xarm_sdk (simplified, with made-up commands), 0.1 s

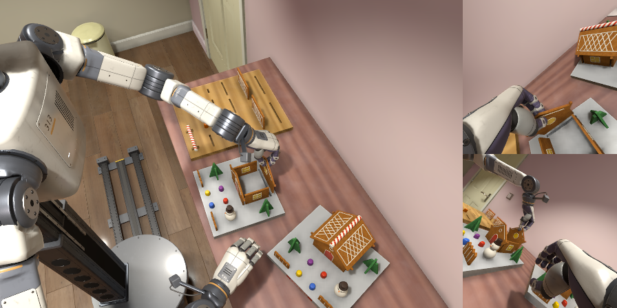R 490 -228 111, 46 49 -74, 52 53 67, 30, tips 15 24 124, 21 69 126, 4 69 125, -12 70 122, -27 72 109. L 611 33 137, -1 -3 -100, -100 -10 1, 1, tips 15 -39 124, 21 -56 125, 4 -55 124, -10 -40 66, -21 -39 59. Base. Camera 463 -589 1070, 4 59 -81, 98 -16 -7
right.set_servo_cartesian([489.7, -227.9, 111.0, 137.9, -0.6, 135.8])
right.set_gripper_position(266)
right.move_thumb(15.0, 24.1, 124.1)
right.move_index(21.0, 69.4, 125.5)
right.move_middle(4.1, 68.9, 125.4)
right.move_ring(-12.4, 69.7, 121.7)
right.move_little(-27.5, 72.0, 109.2)
left.set_servo_cartesian([610.5, 33.0, 137.2, 179.5, -1.5, -84.4])
left.set_gripper_position(12)
left.move_thumb(15.3, -38.9, 124.4)
left.move_index(21.4, -55.7, 125.0)
left.move_middle(4.5, -54.7, 124.0)
left.move_ring(-10.3, -40.0, 66.0)
left.move_little(-21.2, -38.8, 59.2)
base.move(0.0, 0.0, 0.0)

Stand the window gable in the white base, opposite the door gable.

right.set_servo_cartesian([489.6, -227.8, 111.1, 137.9, -0.6, 135.8])
right.set_gripper_position(267)
right.move_thumb(15.1, 23.6, 124.5)
right.move_index(21.0, 68.8, 125.7)
right.move_ring(-12.5, 70.2, 121.8)
right.move_little(-27.4, 72.2, 109.2)
left.set_servo_cartesian([607.1, 32.8, 129.7, 179.2, -1.0, -84.9])
left.set_gripper_position(0)
left.move_thumb(14.5, -47.1, 121.7)
left.move_index(21.0, -50.9, 123.3)
left.move_middle(4.7, -50.6, 121.9)
left.move_ring(-10.5, -39.9, 65.4)
left.move_little(-20.7, -38.8, 59.2)
base.move(0.1, -0.1, 0.0)
